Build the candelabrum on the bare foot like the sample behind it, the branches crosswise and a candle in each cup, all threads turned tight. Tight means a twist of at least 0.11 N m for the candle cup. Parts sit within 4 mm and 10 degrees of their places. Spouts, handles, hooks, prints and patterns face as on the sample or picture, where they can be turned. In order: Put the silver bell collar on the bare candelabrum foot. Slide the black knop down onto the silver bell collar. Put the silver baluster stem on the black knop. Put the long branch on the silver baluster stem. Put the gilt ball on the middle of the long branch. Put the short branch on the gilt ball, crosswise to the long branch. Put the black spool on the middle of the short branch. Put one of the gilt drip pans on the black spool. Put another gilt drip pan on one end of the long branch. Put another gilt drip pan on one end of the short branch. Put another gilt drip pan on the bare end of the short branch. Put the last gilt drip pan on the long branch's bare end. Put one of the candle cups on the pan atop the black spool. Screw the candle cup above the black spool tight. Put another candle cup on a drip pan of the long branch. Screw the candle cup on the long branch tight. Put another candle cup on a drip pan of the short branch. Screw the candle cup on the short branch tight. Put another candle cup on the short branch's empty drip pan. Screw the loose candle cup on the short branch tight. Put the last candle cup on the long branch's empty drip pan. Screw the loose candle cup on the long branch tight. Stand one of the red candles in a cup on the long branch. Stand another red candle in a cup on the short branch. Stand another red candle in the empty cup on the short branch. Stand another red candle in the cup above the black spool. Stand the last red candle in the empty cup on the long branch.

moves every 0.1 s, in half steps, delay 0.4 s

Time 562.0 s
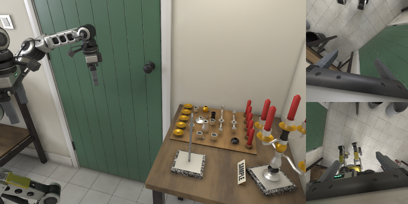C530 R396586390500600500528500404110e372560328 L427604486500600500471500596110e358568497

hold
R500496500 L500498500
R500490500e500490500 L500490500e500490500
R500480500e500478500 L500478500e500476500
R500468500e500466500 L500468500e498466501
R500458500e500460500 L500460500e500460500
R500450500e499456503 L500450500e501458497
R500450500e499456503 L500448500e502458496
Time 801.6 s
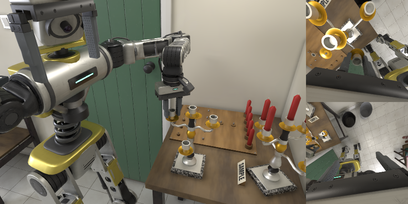C530 R464533338501600500454500411110e404507309 L513610415500600500413500450034e526563485

L501500502500384500500
L501500502500384500500
L500500500500388500500e499492498
L500500500500410500500
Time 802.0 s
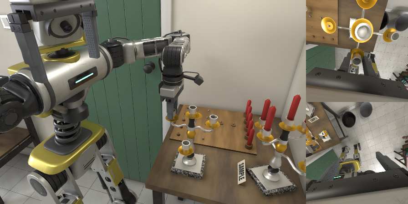C530 R464533338501600500455500411110e404507309 L513610415500600500471500404034e526563485

L500500500500436500500
L500500500500466500500
hold
hold
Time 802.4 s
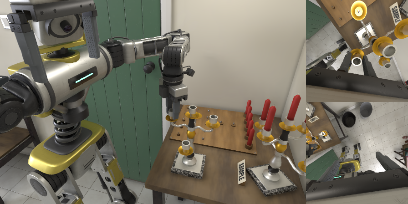C530 R464533338501600500454500411110e404507309 L513610415500600500553500415034e525562486

L500502500500548500487
L500504500500594500500
L502502499500614500500
L502502499500616500500e500500500
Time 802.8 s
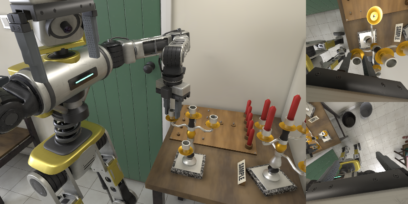C530 R464533338501600500455500411110e404507309 L513610415500600500576500435034e525561486

L502502499500616500494
L502502499500614500500
L500502500500614500500
L500502500500616500500
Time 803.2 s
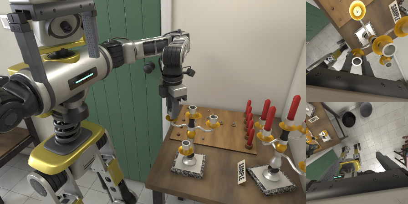C530 R464533338501600500455500411110e404507309 L513610415500600500531500405026e526562486

L500502500500616500500e500502500
L500502500500614500500
L500502500500614500500
L500502500500616500500
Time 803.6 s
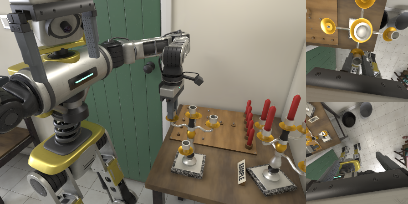C530 R464533338501600500455500411110e404507309 L513610415500600500449500414026e526563485

L500502500500616500500e501500502
L500502500500614500500
L501502502500614500500
L501502502500616500500
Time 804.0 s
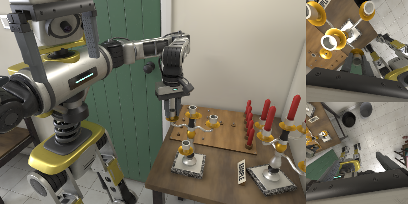C530 R464533338501600500455500411110e404507309 L513610415500600500402500482026e526564485

L501502502500616500500
L501502502500614500500
L503502501500614500500e500500500
L503502501500616500500
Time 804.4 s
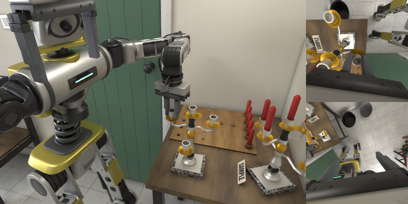C530 R464533338501600500455500411110e404507309 L512610415500600500421500562026e526564485

L503502501500616500500
L503502501500614500500
L503502501500614500500e499502503
L503502501500614500500
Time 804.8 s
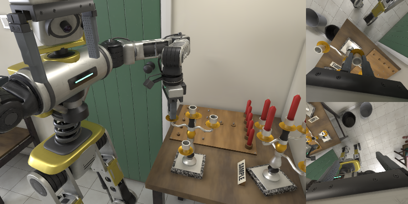C530 R464533338501600500454500411110e404507309 L512610415500600500495500600026e526565485

L503502501500614500500
L502502499500604500510
L502502499500552500508
L502500499500490500500
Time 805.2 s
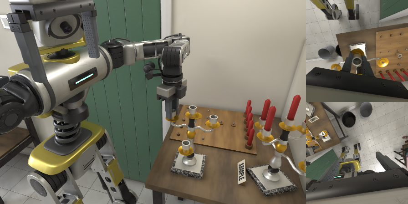C530 R464533338501600500455500411110e404507309 L512610415500600500572500570026e526566485

L500498500500434500500e500490500
L498498501500400500500
L500498500500386500500
L500500500500384500500
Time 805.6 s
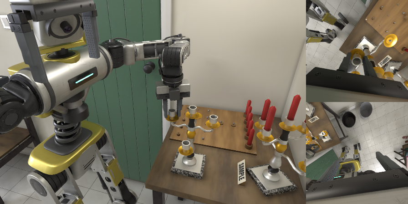C530 R464533338501600500455500411110e404507309 L513610415500600500599500511036e526567485

L500500500500384500500
L500500500500382500500e500492500
L500500500500382500500
L500500500500384500500
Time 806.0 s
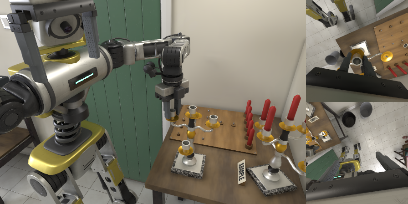C530 R464533338501600500454500411110e404507309 L513610415500600500573500568034e526566485

L500500500498384501500
L499500498500382500500
L499500498500382500500e502492499
L500500500500384500500
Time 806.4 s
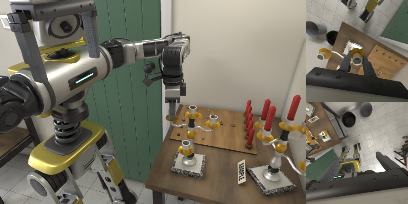C530 R464533338501600500455500411110e404507309 L513610415500600500496500600034e526565485

L500500500500384500500
L500500500500384500500
L500500500500384500500
L500500500500382500500e498494501
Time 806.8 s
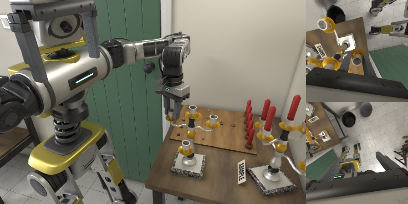C530 R464533338501600500455500411110e404507309 L513610415500600500421500562034e526564485

L500500500500382500500
L502500499500384500500
L502500499500384500500
L500500500500382500500e499492498
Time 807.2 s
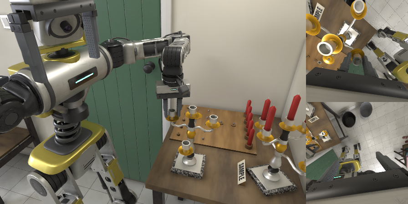C530 R464533338501600500455500411110e404507309 L513610415500600500402500481034e526564485

L500500500500382500500
L501500502500384500500
L501500502500384500500
L500500500500388500500e499492503
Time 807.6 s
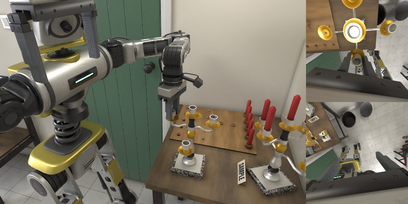C530 R464533338501600500455500411110e404507309 L513610415500600500451500413034e526563485

L500500500501410502500
L500500500501436502500
L500500500500466500500
hold
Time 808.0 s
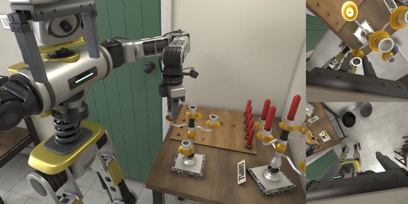C530 R464533338501600500455500411110e404507309 L513610415500600499535499406034e525562486

hold
hold
L500502500500548500487
L500504500500594500500
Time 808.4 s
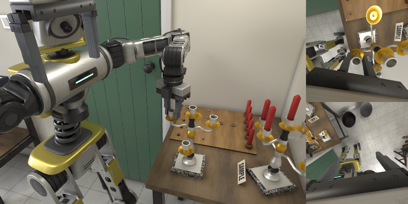C530 R464533338501600500455500411110e404507309 L513610415500600500575500434034e525561486

L500502500500612500500
L502502499500614500500e501502497
L502502499500616500500
L500502500500616500494
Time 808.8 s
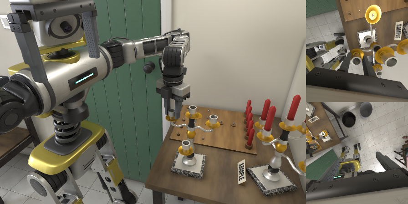C530 R464533338501600500455500411110e404507309 L513610415500600500567500425032e525562486

L500502500500614500500
L500502500500614500500e499500503
L500502500500616500500
L500502500500616500500
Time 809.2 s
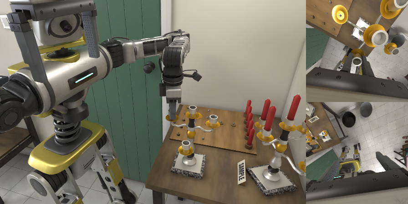C530 R464533338501600500455500411110e404506309 L513610415500600500489500401026e526562486

L500502500500614500500
L500502500500614500500
L500502500500616500500e500502504
L501502502500616500500
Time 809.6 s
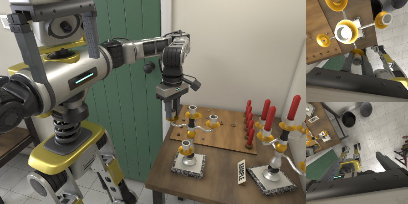C530 R464533338501600500454500411110e404507309 L513610415500600500412500452026e526563485

L501502502500614500500
L501502502500614500500
L501502502500616500500e499500503
L501502502500616500500
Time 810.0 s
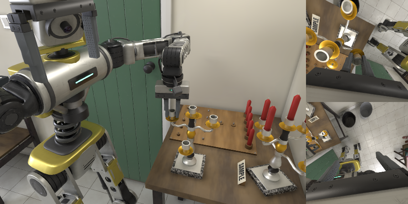C530 R464533338501600500455500411110e404507309 L512610415500600500403500524026e526564485

L503502501500614500500
L503502501500614500500
L503502501500616500500
L503502501500616500500e499500503
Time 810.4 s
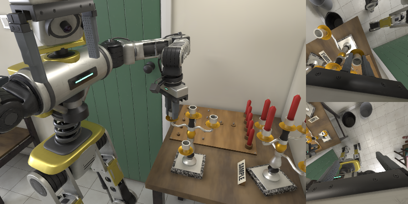C530 R464533338501600500455500411110e404507309 L512610415500600500454500589026e526565485

L503502501500614500500
L503502501500614500500
L503502501500614500500
L502502499500604500510
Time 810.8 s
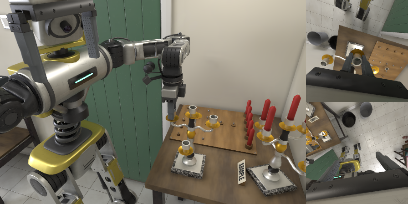C530 R463533338501600500455500411110e404507309 L512610415500600500537500593026e526566485

L502500499500552500508
L502498499500490500500e500494500
L500498500500434500500e500490500
L500500500500400500500
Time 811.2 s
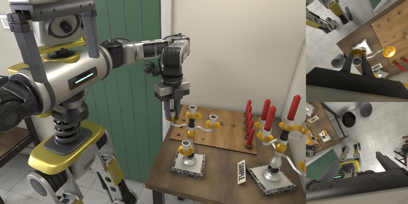C530 R464533338501600500455500411110e404507309 L512610415500600500594500534026e526566485

L500500500500386500500
L500498500500384500500
L500500500500382500500
L499500498500382500500e501492502
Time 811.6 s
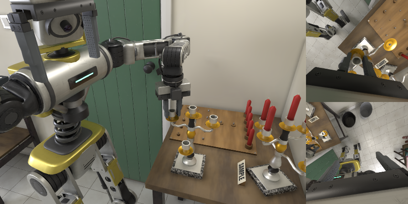C530 R464533338501600500454500411110e404507309 L513610415500600500591500542034e526566485

L499500498500384500500
L500500500500384500500
L500500500500382500500
L500500500500382500500
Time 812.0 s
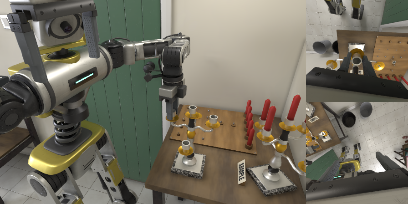C530 R464533338501600500455500411110e404507309 L513610415500600500528500596034e526565485

L500500500500384500500e501494502
L500500500500384500500
L500500500500382500500
L500500500500382500500
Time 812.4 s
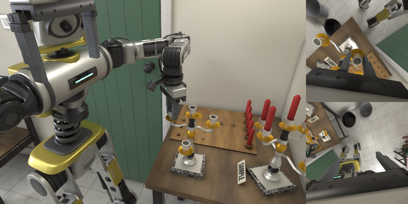C530 R464533338501600500455500411110e404507309 L513610415500600500454500589034e526565485

L500500500500384500500e498492501
L500500500500384500500
L500500500500384500500
L502500499500382500500
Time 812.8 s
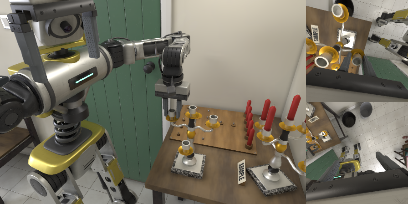C530 R464533338501600500454500411110e404507309 L513610415500600500401500512034e526564485

L502500499500382500500
L500500500500384500500e498490501
L500500500502384499500
L501500502502384499500
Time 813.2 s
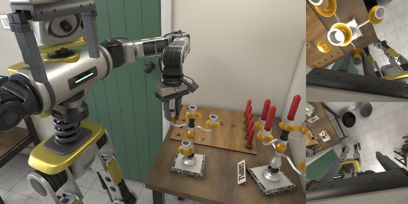C530 R464533338501600500455500411110e404507309 L513610415500600500419500441034e526563485

L500500500500382500500
L498500501500386500500
L498500501500410500500
L500500500500438500500
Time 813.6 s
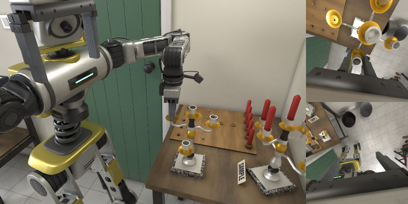C530 R464533338501600500454500411110e404507309 L513610415500600500493500400034e526562486

L500500500500466500500
hold
L500500500
hold
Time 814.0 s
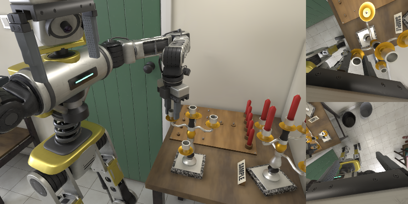C530 R464533338501600500455500411110e404507309 L513610415500600500565500424034e526562486

L500500500500508500487
L500502500500548500500e499494503
L500504500500590500500
L502506499500610500500
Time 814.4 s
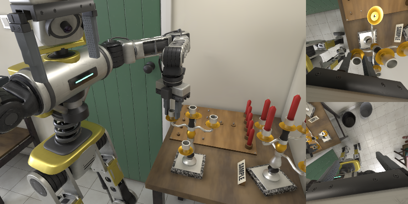C530 R464533338501600500455500411110e404507309 L513610415500600500576500435034e525562486

L502506499500614500500
L502508499500616500494
L502508499500616500500
L502508499500616500500e500504500
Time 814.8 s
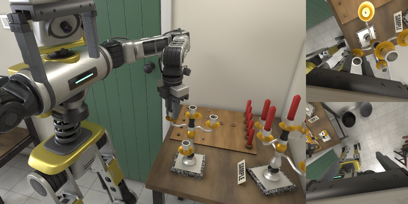C530 R464533338501600500454500411110e404507309 L513610415500600500550500414026e525561486

L500508500500616500500
L500508500500616500500
L500508500500616500500
L500508500500616500500e502504499
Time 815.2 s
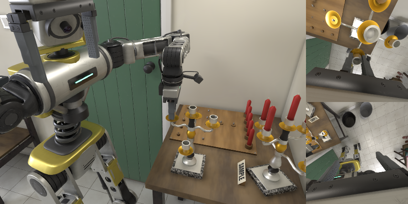C530 R463533338501600500455500411110e404507309 L513610415500600500469500405026e526563485

L500508500500616500500
L500508500500616500500
L500508500500616500500
L500508500500616500500e502500499
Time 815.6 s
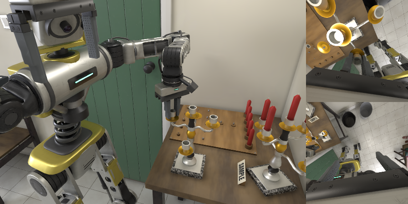C530 R464533338501600500455500411110e404507309 L513610415500600500408500461026e526564485

L501508502500616500500
L501508502500614500500
L501506502500614500500
L501506502500616500500
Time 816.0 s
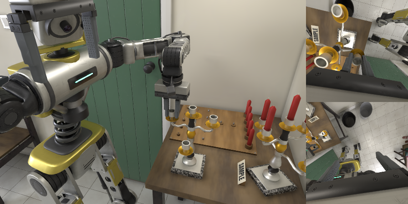C530 R464533338501600500454500411110e404507309 L512610415500600500415500553026e526564485

L503506501500616500500
L503506501500616500500e500500500
L503506501500618500500
L501504502500618500500
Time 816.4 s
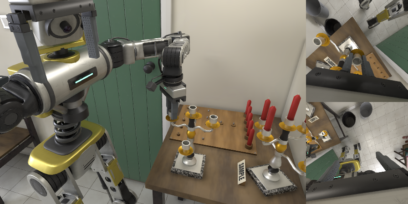C530 R464533338501600500455500411110e404507309 L512610415500600500483500599026e526565485

L499504503500616500504
L501504502500616500500
L503504501502610499500e501498502
L502504499500570500500
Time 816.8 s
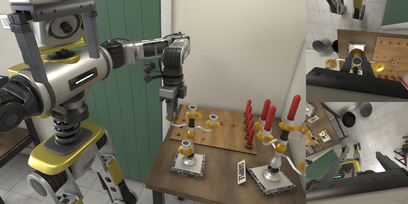C530 R464533338501600500454500411110e404507309 L513611415500600500555500584026e526565486

L502504499500526500500
hold
hold
L500500500
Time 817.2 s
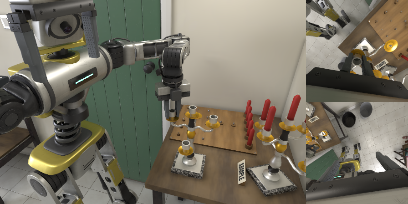C530 R464533338501600500455500411110e404507309 L513611415500600500599500516026e526566485

hold
hold
hold
L502500499500500500514
hold
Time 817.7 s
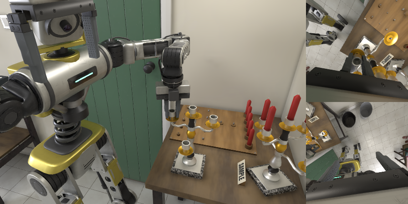C530 R464533338501600500455500411110e404506309 L513611415500600500600500505026e526565485

hold
hold
hold
L498486501
L501466502
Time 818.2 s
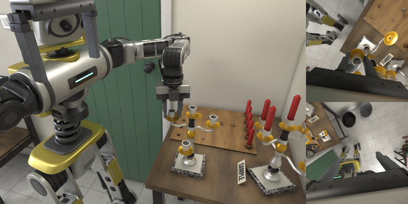C530 R464533338501600500455500411110e404506309 L513611415500600500600500505040e526565485

L506452506500484500500
L513446513500464500500
L527458528500450500500
L541480540500442500500
L554504554500428500500
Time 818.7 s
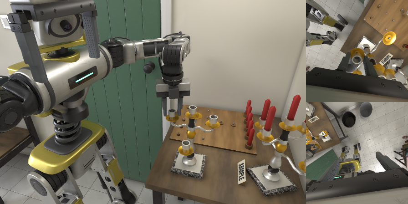C530 R464533338501600500455500411110e404506309 L513607415500600500600500505040e526564485

L562522563500414500500
L563536564500406500500
L559544562500402500500
L557548559500402500500e466506544
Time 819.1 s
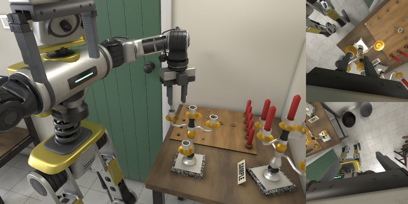C530 R464533338501600500455500411110e404506309 L518599420500600500593500538040e523561491

L554550556502402499500e468504536
L551550553502402499500
L550554551500404500500
L550556551500404500500
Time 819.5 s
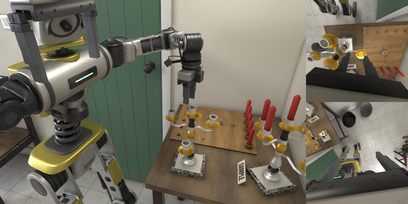C530 R464533338501600500455500411110e404506309 L533607435500600499540501592040e513564505

L549556552500402500500
L546558552500402500500
L548562551502402499500
L548566551502402499500
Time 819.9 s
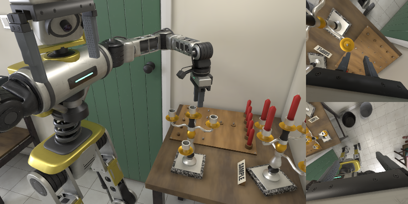C530 R464533338501600500455500411110e404506309 L543617445500600500477500597040e509565509

L548570551499404498500
L544570548499410498500
L540568546502418499500e512512488
L533556534502434499500e512508488
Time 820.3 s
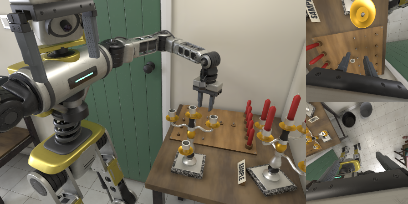C530 R464533338501600500455500411110e404506309 L553630457499600500418499557040e507568511

L525542525499454498500
L514528515499472498500
L507518512500482500500
L503510505500490500500
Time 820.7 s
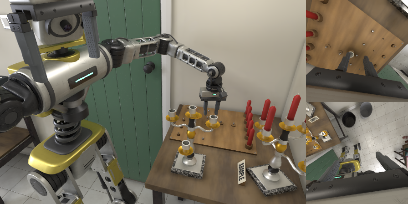C530 R464533338501600500455500411110e404506309 L564646468499600500401499487040e509571509

hold
hold
hold
hold
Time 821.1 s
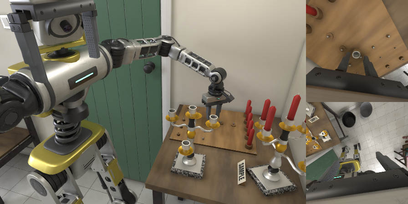C530 R464533338501600500455500411110e404506309 L567652471500600500406500467040e510572508

L502512499
L502526499
L500534500
L500532500
L500524500
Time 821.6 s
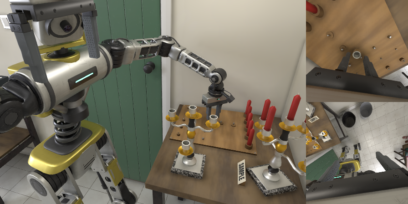C530 R464533338501600500455500411110e404506309 L567652471500600500406500467040e510572508

L499518498
L500510500
hold
hold
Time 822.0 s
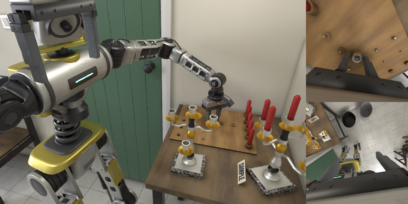C530 R464533338501600500455500411110e404506309 L567658471500600500406500467040e511574507

L500498500500500500481
hold
hold
L500500500
